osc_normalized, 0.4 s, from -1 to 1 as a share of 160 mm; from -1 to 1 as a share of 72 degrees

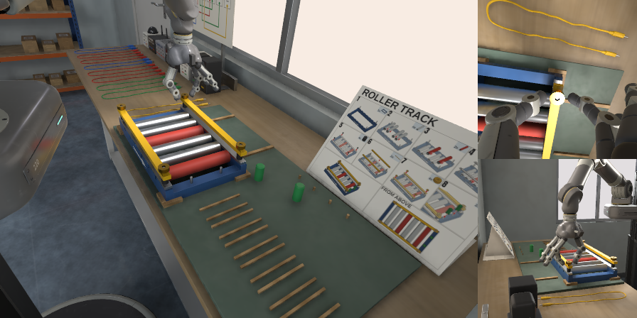R 414 601 940, 0 1 -100, 90 43 0, 38, tips 0 -32 176, 30 119 162, 0 30 178, -30 117 163. Base. Camera 341 -391 1363, 24 78 -58, 97 -24 8

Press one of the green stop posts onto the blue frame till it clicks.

[0.038, -0.074, 0.318, 0.000, 0.000, 0.000, 0.49, 0.000, 0.000, 0.000, 0.000, 0.010, -0.013, 0.000, 0.000, 0.000, 0.000, 0.008, -0.006, 0.000, 0.000, 0.000]
